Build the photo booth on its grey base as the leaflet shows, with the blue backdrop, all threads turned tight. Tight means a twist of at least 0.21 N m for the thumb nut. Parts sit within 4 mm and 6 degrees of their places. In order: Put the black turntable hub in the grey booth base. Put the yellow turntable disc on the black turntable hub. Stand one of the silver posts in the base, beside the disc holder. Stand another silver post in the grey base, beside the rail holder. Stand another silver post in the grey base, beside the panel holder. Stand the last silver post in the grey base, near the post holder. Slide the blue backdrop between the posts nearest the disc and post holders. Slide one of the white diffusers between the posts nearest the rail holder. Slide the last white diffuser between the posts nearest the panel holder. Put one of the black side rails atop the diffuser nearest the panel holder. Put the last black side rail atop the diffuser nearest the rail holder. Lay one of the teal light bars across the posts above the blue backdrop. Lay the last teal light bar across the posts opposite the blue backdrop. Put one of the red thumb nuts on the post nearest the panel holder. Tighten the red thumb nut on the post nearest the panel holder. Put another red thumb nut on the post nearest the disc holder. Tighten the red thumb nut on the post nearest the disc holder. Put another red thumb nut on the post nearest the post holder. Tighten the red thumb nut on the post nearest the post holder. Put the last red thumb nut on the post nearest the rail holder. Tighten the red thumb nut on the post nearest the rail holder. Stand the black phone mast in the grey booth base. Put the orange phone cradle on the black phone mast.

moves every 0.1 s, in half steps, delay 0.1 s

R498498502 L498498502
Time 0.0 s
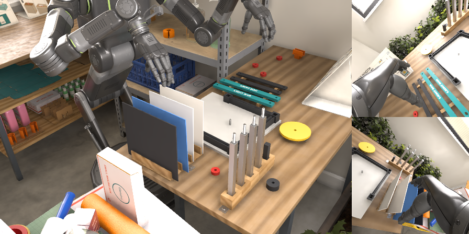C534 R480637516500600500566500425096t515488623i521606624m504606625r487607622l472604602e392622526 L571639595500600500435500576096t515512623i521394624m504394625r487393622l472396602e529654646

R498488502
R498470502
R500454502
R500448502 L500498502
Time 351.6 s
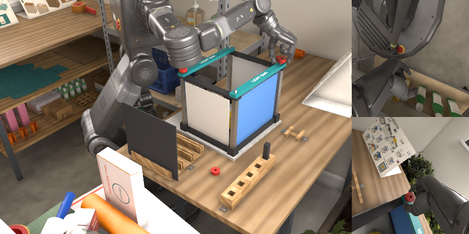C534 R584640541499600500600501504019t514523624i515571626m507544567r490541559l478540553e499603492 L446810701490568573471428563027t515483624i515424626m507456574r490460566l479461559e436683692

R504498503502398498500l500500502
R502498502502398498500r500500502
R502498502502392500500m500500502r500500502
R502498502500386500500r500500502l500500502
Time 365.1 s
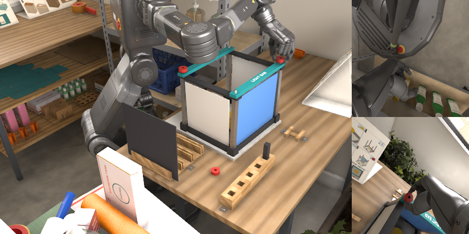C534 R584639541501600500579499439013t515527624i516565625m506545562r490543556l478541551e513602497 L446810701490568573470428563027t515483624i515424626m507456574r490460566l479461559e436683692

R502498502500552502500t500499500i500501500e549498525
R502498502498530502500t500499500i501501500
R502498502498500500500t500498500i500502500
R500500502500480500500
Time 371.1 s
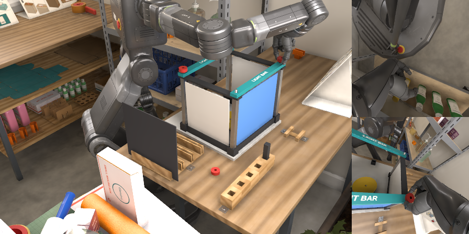C534 R584639541499600500467500594012t516528624i516567625m507544573r490540565l479539558e523602502 L446810701490568573471428563027t515483624i515424626m507456574r490460566l479461559e436683692

Rm500500497r500500497l500500498
R501500504t500506499i500494499m500500497r500500497l500500498
R501500504498506500500m500500497l500501498
R501500504498518500500m500500497r500501498
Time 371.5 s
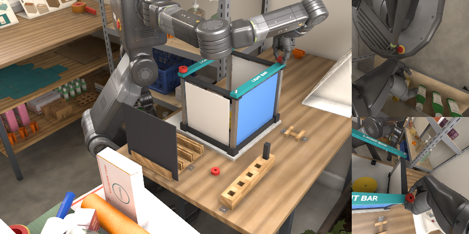C534 R584639541499600500467499594012t515528624i516566625m507543569r490540561l479540555e523603502 L446810701490568573470428563027t515483624i515424626m507456574r490460566l479461559e436683692

R502500502500542500500t500505499i500495499l500501499
R502500500500572500500i500496499m500501499r500501499
R500500500500594500500t501504499i500497499
R500500502500604500500m500500501r500501501l500499501
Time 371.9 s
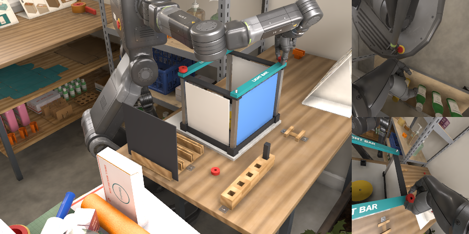C534 R584639541499600500493500600011t515528624i515565625m507544566r490541559l478541553e517602499 L446810701490568573471428563027t515483624i515424626m507456574r490460566l479461559e436683692

R501498504500594498500
R501498504500568498500e448502481
R504498503500546498500 Le500500500
R504498503500536500500e477504491
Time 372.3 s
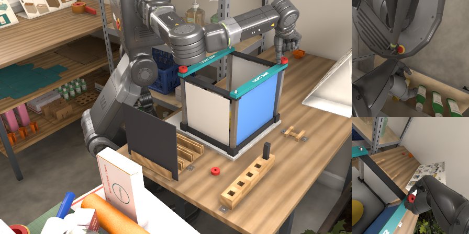C534 R583639541499600500552500586009t516530624i515564625m507544567r490542560l478540554e503602493 L446810701490568573470428563027t515483624i515424626m507456574r490460566l479461559e436683692

R504498503500534500500t500502500i500499500m499500501
R502500502500536500500
R502498502500548500500
R500500502498570500500i500499500
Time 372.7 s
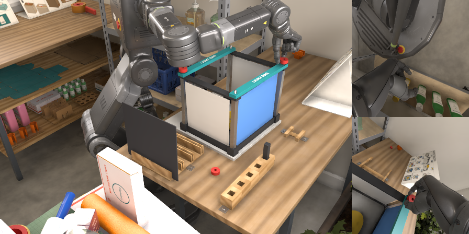C534 R584639541499600500571500570007t516531624i516563624m506543568r490542560l478540554e499602492 L446810701490568573470428563027t515483624i515424626m507456574r490460566l479461559e436683692

R502500502498588500500l501500501
R502498502500598500500t500499500i500501500m500500501r500499501e502500498
R502498500500602500500t499496501i499504501m500501504r500500504l500500503
R504498503500604498500i499504501m500501504l500500503
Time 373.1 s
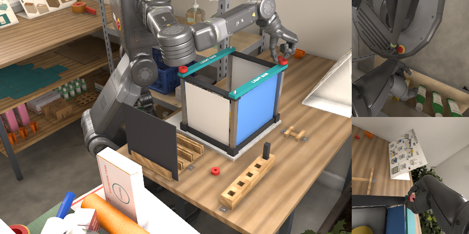C534 R583640541499600500597501523006t516532624i516563625m506543568r490541561l479540555e497602491 L446810701490568573471428563027t515483624i515424626m507456574r490460566l479461559e436683692

R504500503498576498500i499503501m500501504l500500503
R502500502498538500500r500500502
Rm500500502
R500498500i499501500r500499501l500499501
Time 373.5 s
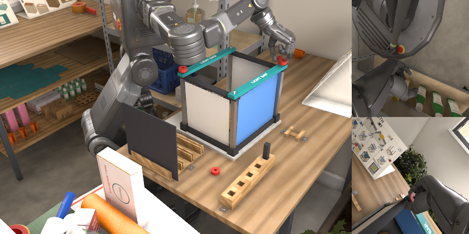C534 R584639542500600500596500473012t515528625i515566626m506544573r490542564l479540558e504602493 L446810701490568573471428563027t515483624i515424626m507456574r490460566l479461559e436683692

Rm500499501
Rr500499501
R502500502
Ri499500500
hold
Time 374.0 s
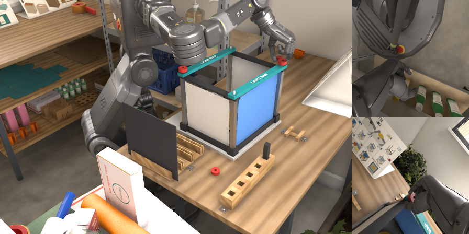C534 R584639542500600500596500472012t515528625i515567626m506543574r490540566l478539560e504602493 L446810701490568573471428563027t515483624i515424626m507456574r490460566l479461559e436683692

hold
Ri499500500
Rt500495500i499505500
Rt500489500i499512500
Ri499513500
R502498502i499510499
Ri500501500
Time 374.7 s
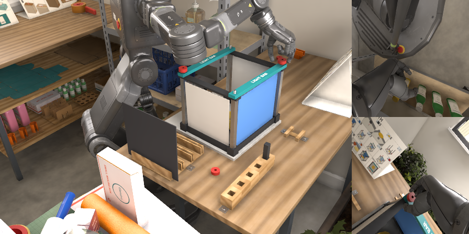C534 R583640541500600499596500472026t515519625i514577626m506543574r490540566l478539560e504602493 L446810701490568573471428563027t515483624i515424626m507456574r490460566l479461559e436683692

Ri501497500
hold
hold
R504502499500500498500
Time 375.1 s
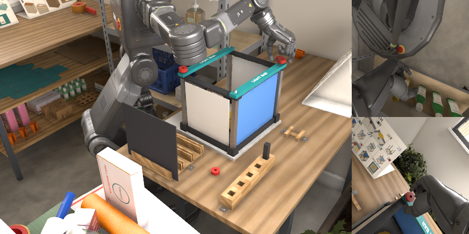C534 R584639541500600500596500472028t515517625i515577625m506543574r490540566l478539560e504602493 L446810701490568573471428563027t515483624i515424626m507456574r490460566l479461559e436683692

R508504497
hold
R504500501502500500500
hold
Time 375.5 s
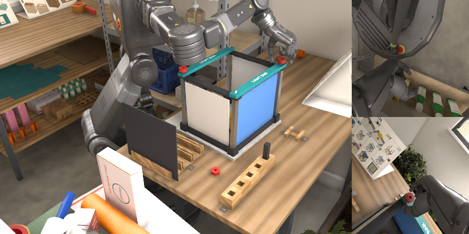C534 R585640541501600500596499472028t515517625i515577625m506543574r490540566l478539560e504602493 L446810701490568573470428563027t515483624i515424626m507456574r490460566l479461559e436683692

hold
hold
R501498504498514500500t500503500i500497500
R503498504498530500500t500509500i500492500
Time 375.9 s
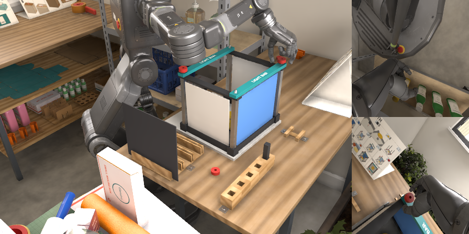C534 R584640541501600501596500472028t515517625i515577625m506543574r490540566l478539560e503602493 L446810701490568573470428563027t515483624i515424626m507456574r490460566l479461559e436683692

R503498504498560502500t500502500i500498500
R501500504500582502500t501507499i501494499m500500499r500500499l501500499
R501500504500586500500t500500499i500499500m500501500r499500500l501500500
R501498504498568500500
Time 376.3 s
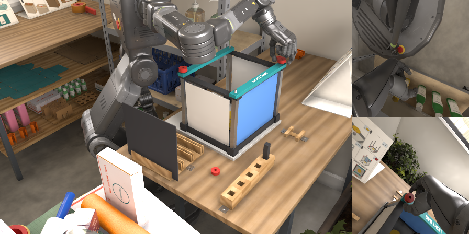C534 R585640541500600500580500441020t515522625i515572625m506543574r490540566l479539559e513602497 L446810701490568573470428563027t515483624i515424626m507456574r490460566l479461559e436683692

R502498502498518500500t500498500m500500501
R500498502498464500500
R500498500500420502500
R498498502500396502500
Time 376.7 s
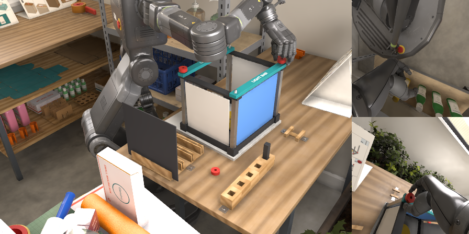C534 R585640541501600500569499428020t515523624i515571625m506543574r490540566l479539559e517603499 L446810701490568573471428563027t515483624i515424626m507456574r490460566l479461559e436683692

R500498502500386500500
R502498502500386498500e417496471
R504496503500392498500
R504498503502398500500
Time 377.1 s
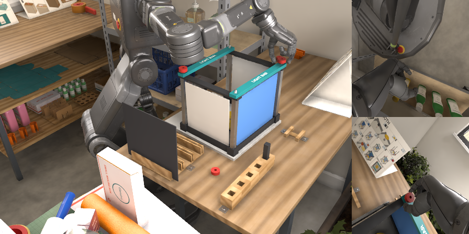C534 R584640541500600499600500491020t515522624i515571625m506543574r490540566l479539559e501601492 L446810701490568573470428563027t515483624i515424626m507456574r490460566l479461559e436683692

R502498502502400500500
R502498502502402500500
R502498502502402500500
R504498503500394500500
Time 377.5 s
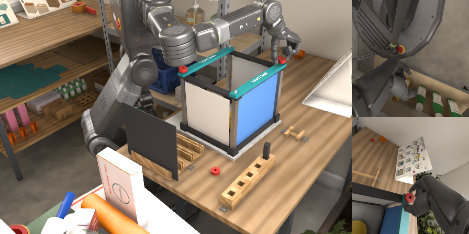C534 R584640541499600499583501556020t515522624i515571625m506543574r490540566l479539559e498601492 L446810701490568573471428563027t515483624i515424626m507456574r490460566l479461559e436683692

R503498504500386500500
R503498504500382500500
R501500504500386500500t500503500i500496500
R501498504500400500500t500504500i500495500
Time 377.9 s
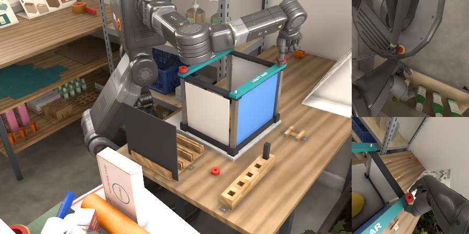C534 R585640541500600499523501597020t515522624i515571625m506543574r490540566l479539559e511602496 L446810701490568573471428563027t515483624i515424626m507456574r490460566l479461559e436683692

R499498504500426502500t500504500
R500498502500482502500t500501500
R500500500498538502500t500505499i501494498m500500499r500500499l500500499
R500500500498584500500t500510498i501489497m500500497r500500497l500500497
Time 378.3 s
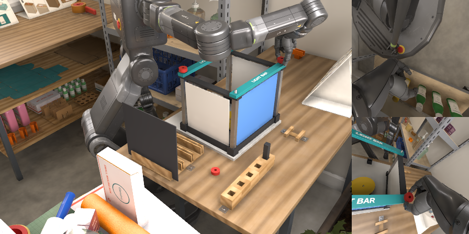C534 R585640541499600500475500597015t515526624i515567626m506543574r490540566l479539559e522603501 L446810701490568573471428563027t515483624i515424626m507456574r490460566l479461559e436683692

R498498502498606500500t501512497i501488497l501500497
R500498502500616498500m500500497r500500497
R502498502500616498500t503512497m500500497r500500497l501501497e413494468
R501498504500610498500m500500497 Le500500500
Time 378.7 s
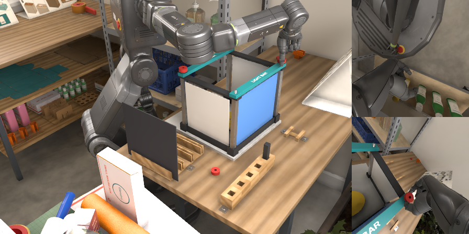C534 R585640541499600499539501592012t514527624i515565625m506543571r490540563l479539557e507602494 L446810701490568573470428563027t515483624i515424626m507456574r490460566l479461559e436683692

R501498504500602498500i502489497m500500497r500500497l500500498e451500485
R501498504500598498500m500500497r500501497l500500498
R501498504500598498500
R501498504500600498500t503511498i501489497m500500497r500501498l500501498
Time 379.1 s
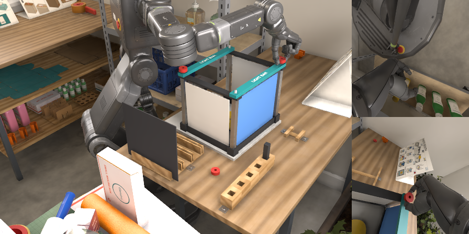C534 R585640541499600500589501545012t514527624i516565625m506544567r490540559l479539554e497601491 L446810701490568573470428563027t515483624i515424626m507456574r490460566l479461559e436683692

R501498504500604498500
R503498504500608500500m500501498r500501498l500501499
R503498504498614500500t504510498i501491498m500501498l500501499
R503498504498612500500t502506499i500494499m500500499
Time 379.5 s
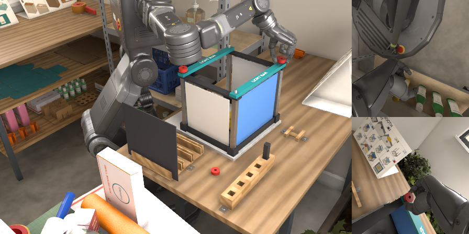C534 R584640541500600501597500477012t514527624i515565625m507544564r490541557l478541552e503601493 L446810701490568573470428563027t515483624i515424626m507456574r490460566l479461559e436683692

R501498504498598500500t500502500i500498500m500499501r500500501l500499500
R500498502498570502500t499499500i500501500r500499501l500499501e566504531
R500498502498514502500t500499500
R500498502498458502500t501498500i501502500
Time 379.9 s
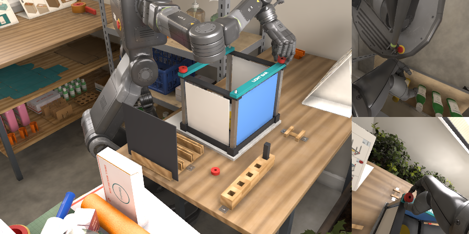C534 R585640541501600500563499423014t514526624i515566626m507543564r490541557l478540551e519604500 L446810701490568573471428563027t515483624i515424626m507456574r490460566l479461559e436683692

R498500500500414502500t500498500i500502500
R498498502500394502500t500497500i500503500
R500498502500388500500
R501498504500388500500e425496476
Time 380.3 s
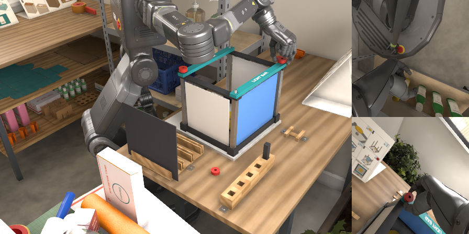C534 R584640541500600500591500458018t514524624i515569626m507543564r490541558l478540552e508602495 L446810701490568573470428563027t515483624i515424626m507456574r490460566l479461559e436683692

R504498503500392500500
R504498503500398500500m500500505r500500503l501500502
R504498503502400498500t501500500i500501500m500500506r500499504l501499505
R502498502502402500500m500500506
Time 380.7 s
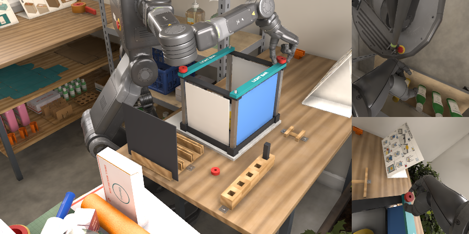C534 R584640541499600499596501529019t514522624i515570626m507543566r490541558l478540552e497601491 L446810701490568573470428563027t515483624i515424626m507456574r490460566l479461559e436683692

R502498502502400500500m500500504r500500502l500499504
R502498502500394500500r500500502
R504498503502386500500r500500502
R503498504500382500500r500500502
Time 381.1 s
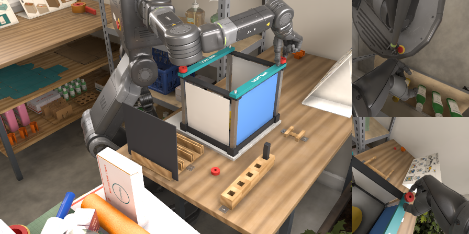C534 R584640541499600499556501583020t515522624i515571626m507543572r490540562l478539558e503602493 L446810701490568573470428563027t515483624i515424626m507456574r490460566l479461559e436683692

R501500504500388500500t500505500i500495500m500501502r500500503l501500502
R501500504500404502500e580502539
R499498504500426502500t500501500i500498500
R501496504498458502500t500505499i500494499m500500499r500501499l500500499
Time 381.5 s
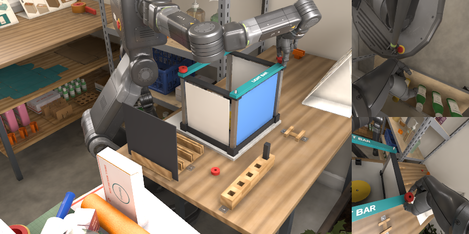C534 R585640541500600500485500599015t515526624i515568626m507544574r490540566l479539560e519603500 L446810701490568573471428563027t515483624i515424626m507456574r490460566l479461559e436683692

Rt500510497i501489497m500500497r500500497l500500497
Rt501513496i502487496l501500497
Rm500500497r500500497l501501497
R500498502500502500500t501513497i502488497m500500497r500500497l501501497
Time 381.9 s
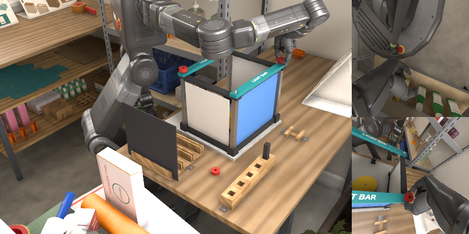C534 R585640541499600500467500595013t516527624i515566625m507544572r490540563l479539557e524603503 L446810701490568573471428563027t515483624i515424626m507456574r490460566l479461559e436683692

R500498502500512500500t500513497m500500497r500500497
R500498502500526500500m500500497r500500497l500500498
R502498502498554500500
R502498502498582500500m500500497r500501497l500500498
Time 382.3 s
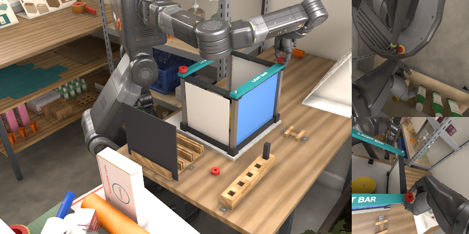C534 R585640541499600500475500597013t515527624i516566625m507544568r490540560l479540554e522603501 L446810701490568573471428563027t515483624i515424626m507456574r490460566l479461559e436683692

R500498502500600498500t502511498i501489497m500500497l500501498
R500498502500606498500t504512498i501488497m500500497
R500498502500606498500t504513497m500501498r499501499l500501499
R502498502500606498500t504512497i501489497m500501498l500501499e432498477
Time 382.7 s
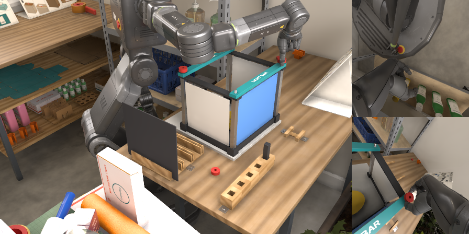C534 R585640541499600499536501593013t513527624i516566625m507544564r491541557l479540552e508602494 L446810701490568573470428563027t515483624i515424626m507456574r490460566l479461559e436683692

R501498504500602498500t503510498i501491498r499501499
R501498504500600498500t503508498i501493498r500502499
R501498504500598498500t503507498i501494498
R501498504500598498500t503506499i500494499m500500501r500501500
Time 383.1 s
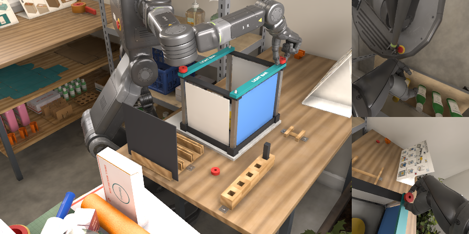C534 R584640541500600499587501549014t514527624i515566625m507545562r490542556l478541551e497601491 L446810701490568573470428563027t515483624i515424626m507456574r490460566l479461559e436683692

R501498504500602500500t503508498i500493498m500500502r500500501l500500501
R501498504500604500500t503512497i501489497m500500501
R503498504500606500500
R504498503500606500500i502489497r500500499l500500499
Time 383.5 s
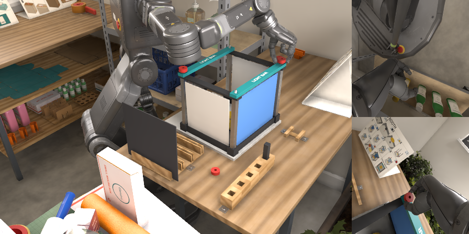C534 R584640541500600500598500483013t515527624i515566625m507545564r490543557l478541552e502601493 L446810701490568573470428563027t515483624i515424626m507456574r490460566l479461559e436683692

R502498502498600500500t501506499i501494499
R502498502498588500500t500499500i499500500r500501500l500500501e582508537
R499498504498548502500i499501500r500500501l500500501
R500498502498492502500t501498500i500502500
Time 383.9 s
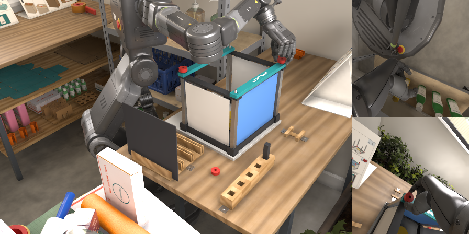C534 R585640541502600500567499426014t514526624i515567625m507545564r490543556l478541551e518603499 L446810701490568573471428563027t515483624i515424626m507456574r490460566l479461559e436683692

R500500502499440504500i500502500
R500498500500406502500t500497500i500502500
R500498502500392502500t500498500
R500498502500386500500i500501500e409492468
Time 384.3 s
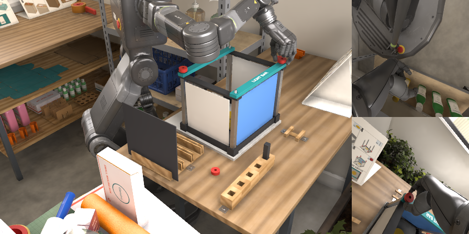C534 R585640541500600500584500446018t515524624i515569625m507545564r490543557l478541552e511602496 L446810701490568573470428563027t515483624i515424626m507456574r490460566l479461559e436683692

R501498504500388500500i500501500m500499505r500498503l500500501
R502498502502394500500i500501500m500498507r500498504l501497503
R502498502502400500500i500501500m499499507r500499503l501499503
R504498503502402498500m500500502r500498503
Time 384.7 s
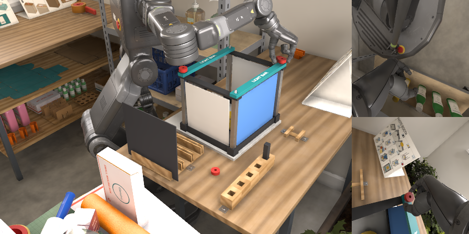C534 R584640541499600499598501518019t515523624i515571625m507544568r490541560l478541553e498601492 L446810701490568573470428563027t515483624i515424626m507456574r490460566l479461559e436683692

R504498503502402498500m500500502r500499503l500500502
R502498502500398500500m500500502r500499503
R502498502500390502500t500499500l500500502
R503498504500386500500m500500502r500500502
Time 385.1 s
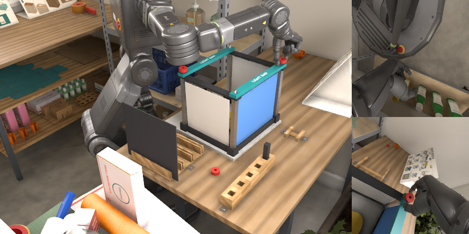C534 R584640541500600500566501575019t515523624i515571625m507543572r490539563l478540556e501601492 L446810701490568573470428563027t515483624i515424626m507456574r490460566l479461559e436683692

R503498504502384500500i500499500r500501502l501499503
R501498504500392500500t500504500i500495500
R499498504500406502500m500501501e579502541
R500500502498452502500t500504500i500496500 Le500500500
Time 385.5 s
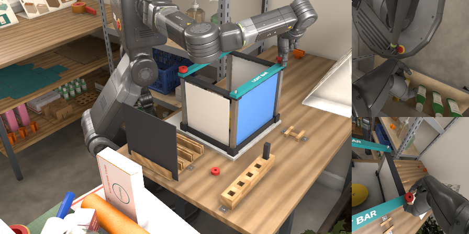C534 R585640541500600500496500600018t515523624i515570626m507543573r490540566l479539559e517603499 L446810701490568573471428563027t515483624i515424626m507456574r490460566l479461559e436683692

R502498502498512502500t500501500i501497499
R500500500498564500500t500505499i501493498m500500499r500500498l500501499
R498498500498598500500i501493498m500500497r500500497l501500497
R498498500500612500500i500495499l501500497
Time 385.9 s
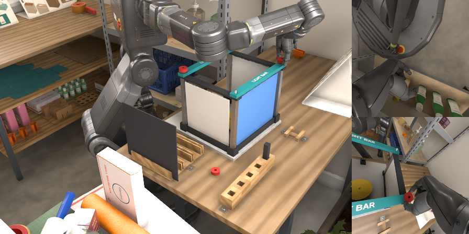C534 R585640541499600500492500600015t515525624i515566625m507544574r490540566l479539559e518603499 L446810701490568573471428563027t515483624i515424626m507456574r490460566l479461559e436683692

R500498502500618498500t502506499i500495499m500500497r500500497l501500497
R501498504500612498500t503508499i501494499m500500497r500500497e423494474
R501498506500604498500t503509498i501492498m500500497r500500497l500500498
R501498504500600498500t503511497i501490497m500500497r500500497l500500498
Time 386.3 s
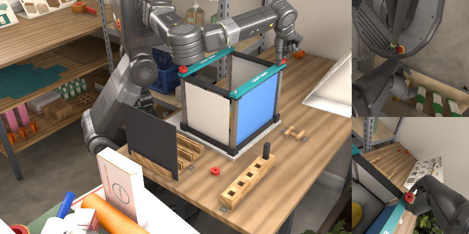C534 R584640540499600499563501577014t514526624i515566625m507544570r490540562l479539556e501601492 L446810701490568573470428563027t515483624i515424626m507456574r490460566l479461559e436683692

R501498504500598498500m500500497l500500498
R501498504500598498500m500500497r500501497l500501498
R501498504500602498500m500500497l500501498
R503498504498608498500m500500497
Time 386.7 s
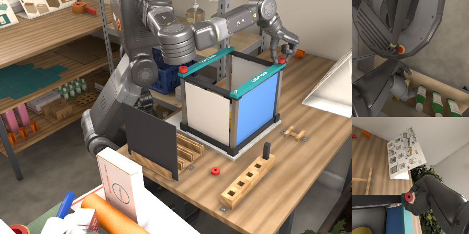C534 R584640541499600500598501521013t514526624i515565625m507544566r491540559l479540553e497600491 L446810701490568573470428563027t515483624i515424626m507456574r490460566l479461559e436683693

R503498504498612500500m500501498r499501499l500501499
R503498504498614500500t503510498i501491498
R503498504498606500500t501504499i500496499e596514539
R501496504498590500500t500499500i500501500m500499501r501499500l500499500 Le503498494
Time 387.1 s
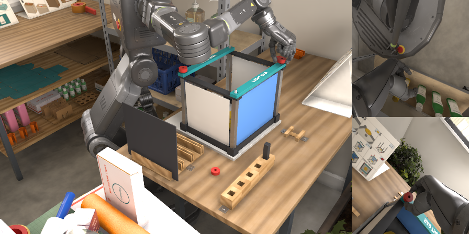C534 R584640541500600500586500449013t514527624i515565625m507545563r490541557l478541552e510602495 L446810701490568573470428563027t515483624i515424626m507456574r490460566l479461559e436683693

R502496502498542500500i500501500
R500498502498484502500t500499500i500502500
R500498502500432502500t500498500i500502500
R498500502500400502500
